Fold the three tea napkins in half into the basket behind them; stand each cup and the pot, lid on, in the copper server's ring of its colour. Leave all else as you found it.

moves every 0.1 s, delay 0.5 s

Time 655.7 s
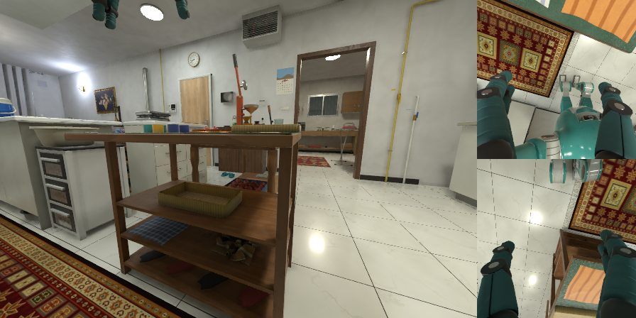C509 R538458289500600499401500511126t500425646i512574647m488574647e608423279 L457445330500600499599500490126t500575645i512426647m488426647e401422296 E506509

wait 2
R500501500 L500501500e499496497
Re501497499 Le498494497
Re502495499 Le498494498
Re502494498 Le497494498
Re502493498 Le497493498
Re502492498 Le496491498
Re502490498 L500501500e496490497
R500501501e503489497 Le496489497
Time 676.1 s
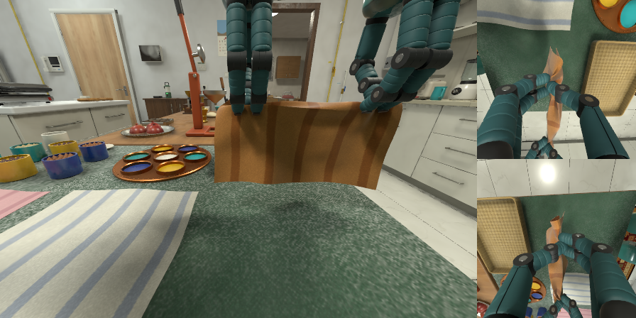C522 R541504312500600508501508400000t500507639i512511644m488515645e612441283 L502504315501600508500492600000t500494641i512483645m488483645e432425297 E500522

R501501547507500500500 L500501548507500500500
R502501547507500500500i500481490e487503511 L500501548507500500500
R502501548508500500500e485503512 L500502548508500500500
R501501548508500499500e484504512 L500501549509500500500
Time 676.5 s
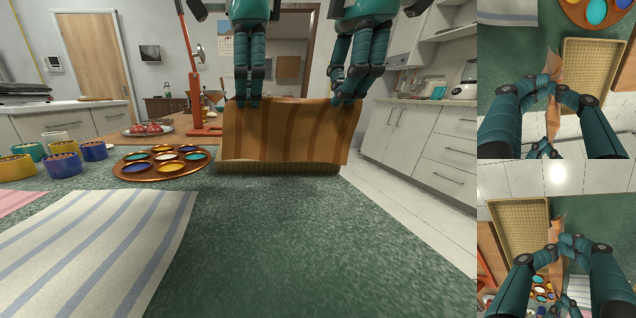C522 R542503332500599517501517401000t500507639i512511644m488515645e608443288 L503503335500599517500483599000t500494641i512483645m488483645e435428299 E500522

R501503546508500499500 L500502547508500500500
R501503544508500500500 L500503545508500500500
R501503538507500500500 L500502539507500500500
R501504532506500500500m500477490 L499503532506500500500
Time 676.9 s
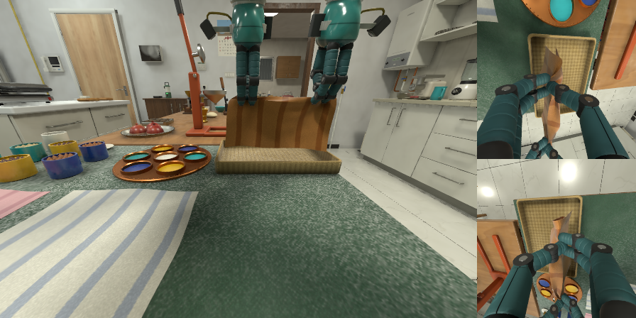C522 R542503353500596527500527404000t500507639i512511644m488515645e602445293 L503503356500597526500474597000t500493641i512483645m488483645e441433301 E500522

R501507525505500500500 L499507525505500500500
R501511519504500500500t500519486 L500511519504500500500
R501514514503500499500 L500514515504500500500
R501515510502501499500 L500513511
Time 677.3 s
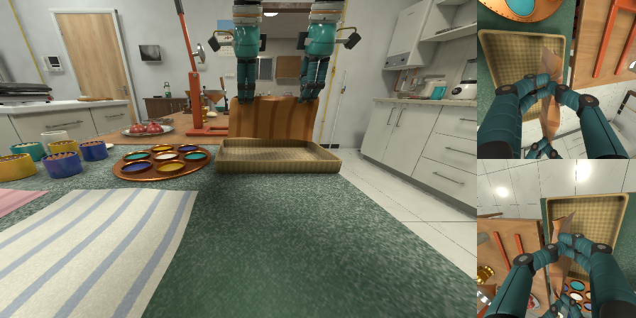C522 R542504372500593536501536407000t500507639i512510644m488515645e595448298 L503504374500594535500465594000t500493641i512483645m488483645e448440304 E500522

R501511507 L499511506
R501506504501500500500 L500506504501500500500
R501503502
hold
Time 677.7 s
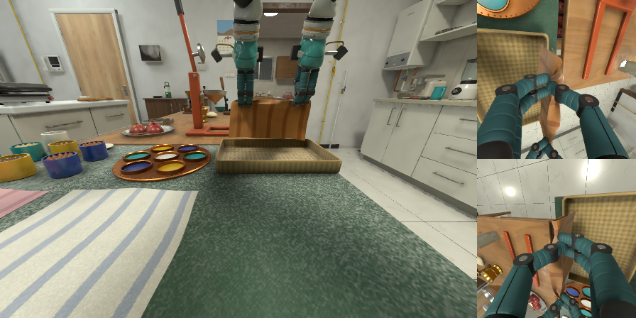C522 R542508381500591541501541409000t500507639i512510644m488515645e591452301 L503508383500591541500459591000t500493641i512483645m488483645e452446305 E500522

hold
hold
hold
hold
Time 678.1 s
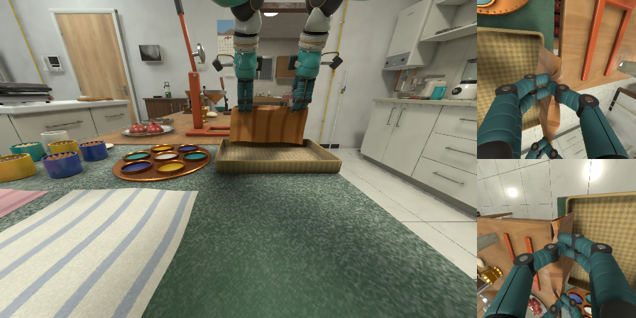C522 R542511383500591542501542409000t500508639i512510644m488515645e590453301 L503511385500591542500458591000t500493641i512483645m488483645e453448305 E500522

hold
hold
hold
hold
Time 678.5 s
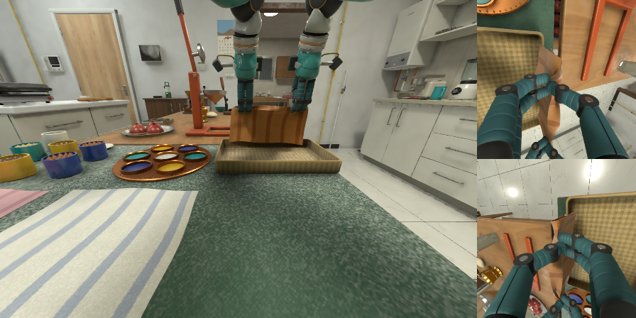C522 R542511383500591542501542409000t500508639i512510644m488515645e590454301 L503511385500591542500458591000t500493641i512483645m488483645e453448306 E500522

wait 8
R500501498 L499501499
R500502497 L499502497
R501504495 L499502494
R501505493 L499503491
R500507491e507499496 L499506488
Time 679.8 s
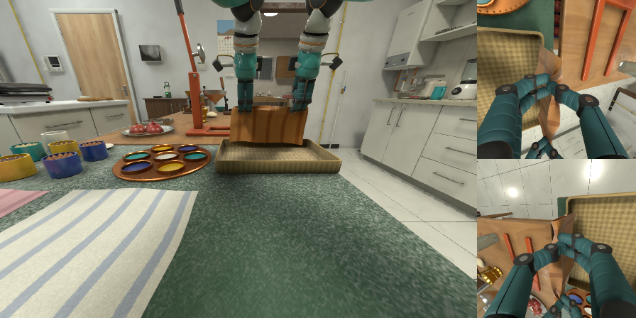C522 R542511383500591542501542409000t500508639i512510644m488515645e590454301 L503511385500591542500458591000t500493641i512483645m488483645e453448306 E500522

R500509489e507498496 L499508487
R501510487 L499509486
R501511487499500500500 L499510486499500500500
R501511487498500500500 L499511486498500500500
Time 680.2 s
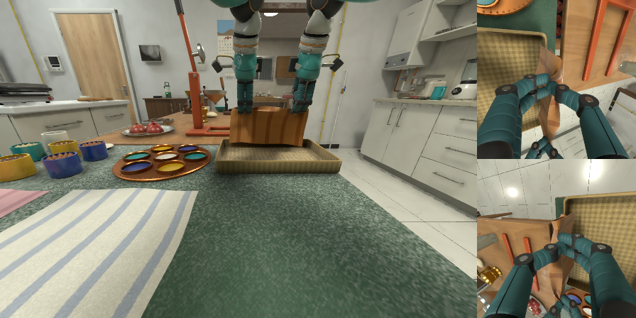C522 R542513381500591542501542409000t500508639i512510644m488515645e592454301 L503512383500591542500458591000t500493641i512483645m488483645e451447305 E500522

R501511488 L499511487
R501512488 L499512487499500500500
R500512488499500500500 L499512487
R500512488i500481490 L499512487498500500500
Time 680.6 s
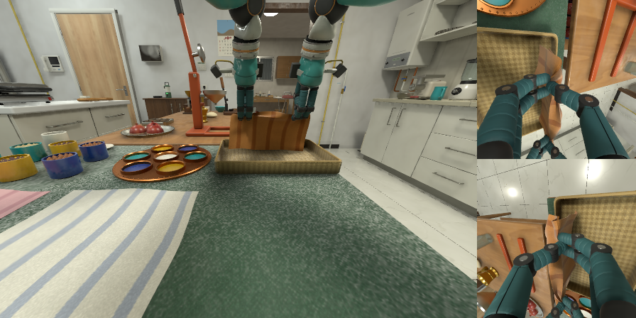C522 R542517375500591541501541409000t500508639i512510644m488515645e595454299 L503516377500591542500458591000t500493641i512483645m488483645e447445305 E500522

R501512489499500500500 L500513488
R501512489498500500500 L500513488498500500500
R501513488498500500500 L499513487
R501513489498500500500 L499513488498500500500
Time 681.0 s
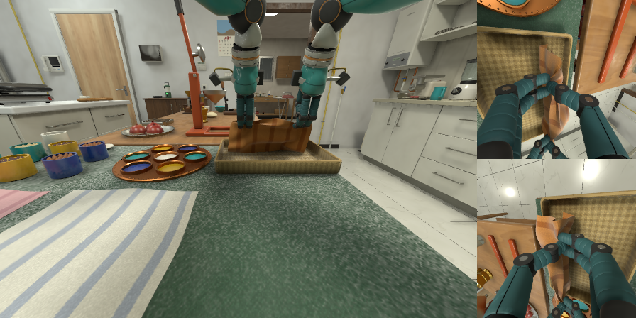C522 R542522370500592540501540408000t500508639i512510644m488515645e598456298 L503521371500591541500459591000t500493641i512483645m488483645e445445305 E500522

R501512489498500500500 L499513488e501499500
R501512489 L499513488498500500500e502499500
R501513489499500500500 L500513488498500501500e502503501
R501513490498500500500e502502499 L500514489498500500500
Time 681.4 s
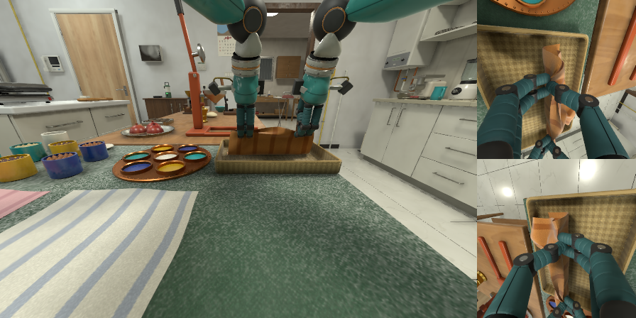C523 R540526361500592538501538408000t500508639i512510644m488515645e598456294 L501525362500592538500462592000t500493641i512483645m488483645e442444302 E500522

R501513490 L499514489498500500500
R500509492 L499510491
R501510493 L499510492
R501506496 L500507495
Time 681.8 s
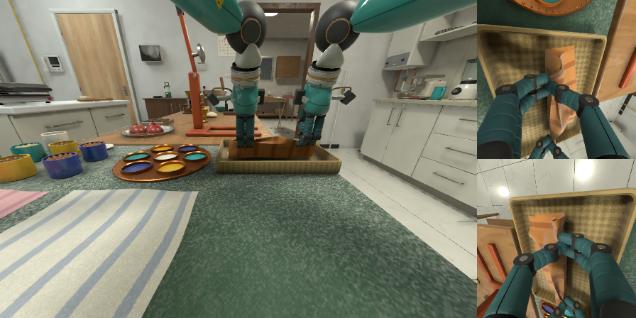C523 R540531357499593536501536407000t500508639i512510644m488515645e599458293 L501530357500593536500464593000t500493641i512483645m488483645e442444302 E500522

R501504498499500499500 L500505497
R501502499
hold
hold
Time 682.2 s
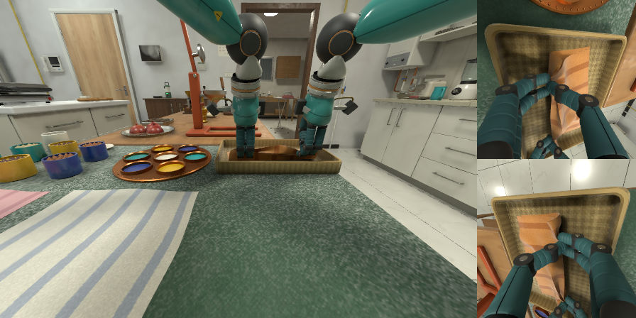C522 R542537356499594535501535406000t500508639i512510644m488515645e602460296 L503537357500594535500465594000t500493641i512483645m488483645e444447306 E500522

hold
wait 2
Rt500517487i500483491m500478490 L499500499t500481485i500521491m500521491
R500499499t500500498i500495497m500490496 L499499499t500498496i500510496m500510496
R500498498t500474505i500512501m500507500 L499498499t500525504i500495500m500495500
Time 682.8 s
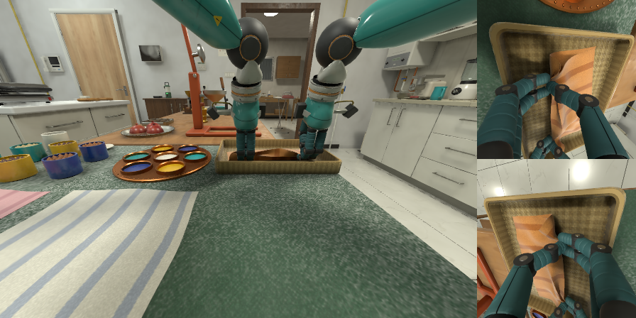C522 R542538356500594534501534406000t500507639i512510644m488515645e602461296 L503538356500594535500465594000t500493641i512483645m488483645e444448306 E500522

R501496498t500465506i500520502m500515501 L499497497t500533505i500487502m500487502
R500496497t500463506i500522502m500518502 L500497497t500535504i500484502m500484502
R499497497t500479502i500513501m500512502 L501497497t500521501i500489501m500489501
R499497498t500491500i500505500 L501497498t500509500i500496500m500496500
R500496498t500498500m500501500 L500497497i500498500m500498500
R500496498 L500496497
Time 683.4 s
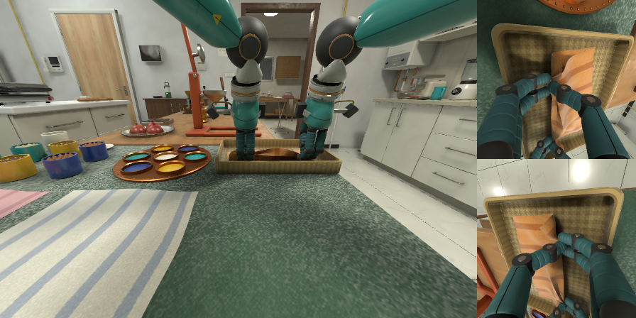C523 R541536352500594534501534406002t500496642i512515645m488516645e600459293 L501536352500594535500465594005t500505642i512483645m488483644e442445303 E500522

R500497498 L500496498m500498500
R500497498 L500497499
hold
R500499500 Lm500500501
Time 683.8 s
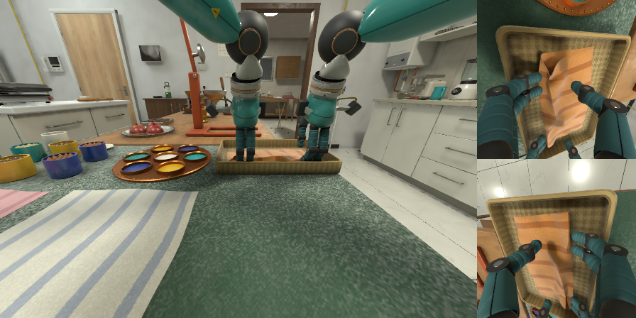C522 R542536354500594534501534406046t500468645i512531646m488531647e603459296 L503536354500594535500465594044t500532645i512470646m488470646e443446306 E500522

hold
hold
L501497500499500500500
L501495500
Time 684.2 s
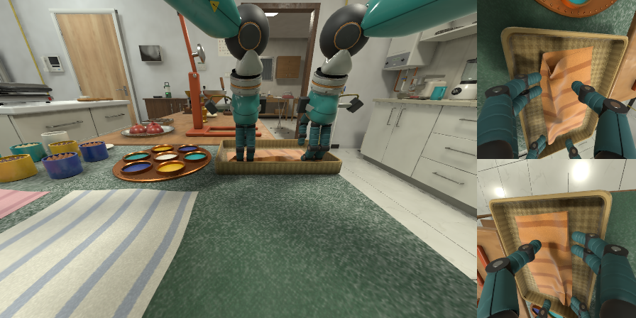C522 R542535353500594534501534406045t500468645i512531646m488531647e603459295 L503535354500594535500465594045t500532645i512469646m488469646e443445305 E500522

R500499500 L501492502498500500500
R499498500 L502489504497500500500
R499498500 L504490506497500500500
R500498500499500500500 L505493507497500500500
R500497500 L506497510496500500500
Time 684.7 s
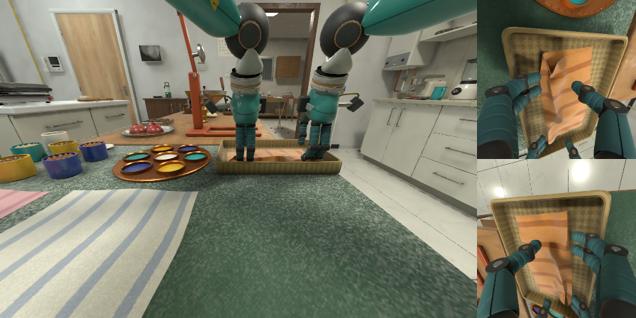C522 R542535353500594534501534406045t500468645i512531646m488531647e603459295 L503534354500594534500466594046t500532645i512469646m488469647e443444305 E500522

R499496500499500500500 L506500513496500500500
R499496500 L506503515497500500500
R499496500498500501500 L506504516497500500500
R499495499 L505506514497500501500
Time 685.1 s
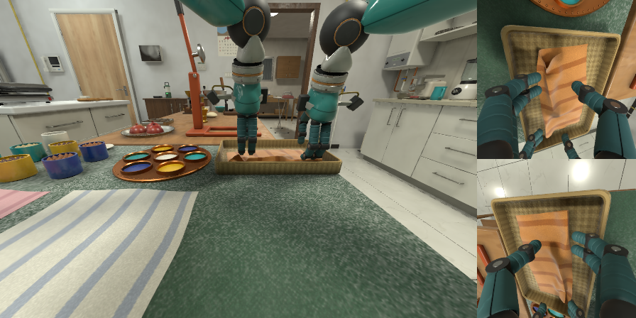C522 R542534353500594534501534406045t500468645i512531646m488531647e603458295 L504530355500595530500470595045t500532645i512469646m488469647e444445305 E500522

R500495500498500500500 L503508512497500500500
R499495500 L502511511497500500500
R499495500499500500500 L500514510497500500500
R499495499498500500500 L499512505498500500500
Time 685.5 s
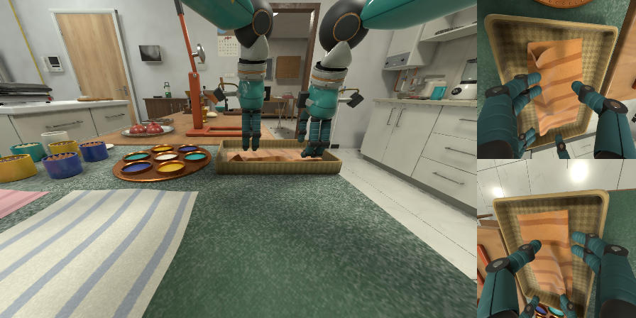C523 R540531350500595532501532405045t500468645i512531646m488531647e601456292 L505529358500597524500476597045t500532645i512469646m488469647e447449303 E500522

R499495500 L497508501
R499494500499500500500 L491505495
R499495499498500500500 L485504491
R499495499 L483502489
